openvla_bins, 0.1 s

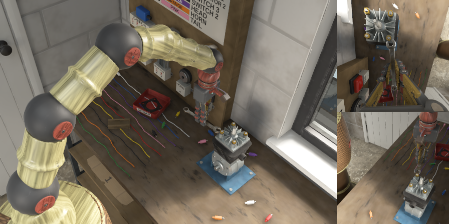R 130 22 1415, -2 68 74, -67 54 -51, 13. Base. Camera 1306, 2 -68 -73

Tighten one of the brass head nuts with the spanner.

129 129 128 128 128 128 0 128 128 128
